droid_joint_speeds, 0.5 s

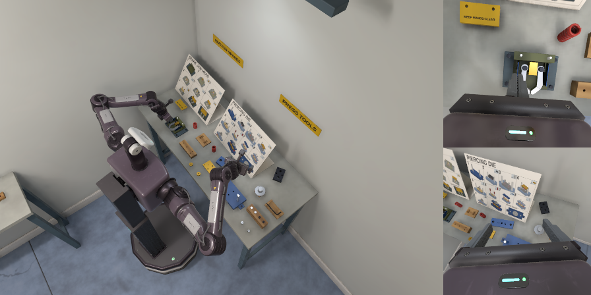R joints 41 109 -3 131 -67 20 -58, 437 -311 1208, 65 20 -73, 29 -96 0, 110. L joints 103 78 -112 112 -63 -9 -67, 486 351 914, 33 -5 -94, -16 -99 0, 1. Torso joints 720. Base. Camera -188 -745 2591, 38 35 -85, 69 -72 1

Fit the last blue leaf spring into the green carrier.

[0.00, 0.00, 0.00, 0.00, 0.00, 0.00, 0.00, 0.00, -0.02, -0.03, 0.00, -0.03, 0.02, 0.00, 0.00, 1.00, 0.000, 0.000, 0.000, 0.000]
